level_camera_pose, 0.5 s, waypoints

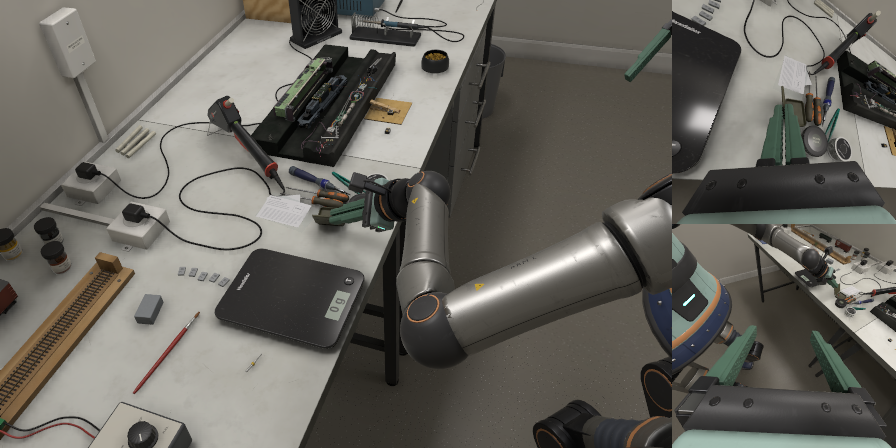R 483 532 863, -70 52 -49, -57 1 82, 80. L -49 742 814, -66 60 46, 16 -49 86, 3. Camera 796, -5 68 73, 100 7 0
R621633466430552451443501582080 L488685453434560546516451586003

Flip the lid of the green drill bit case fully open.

L487688451436551558514434574018
